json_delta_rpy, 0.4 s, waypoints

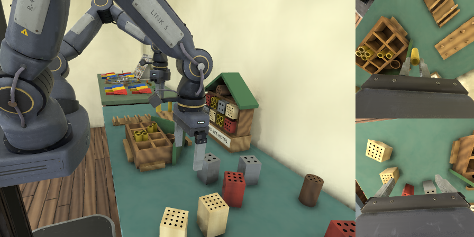R 423 -346 937, 0 0 -100, -1 100 0, 110. L 486 114 969, 0 1 -100, 70 71 1, 23. Base. Camera 223 -758 1201, 36 87 -35, 93 -36 4

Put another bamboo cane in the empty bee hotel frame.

{"right": {"position": {"x": 0.0, "y": -0.2, "z": -0.1}}, "left": {"position": {"x": -46.6, "y": -128.7, "z": -16.0}, "rotation": {"roll": -0.3, "pitch": 0.0, "yaw": 0.0}, "grip": 0.12}}
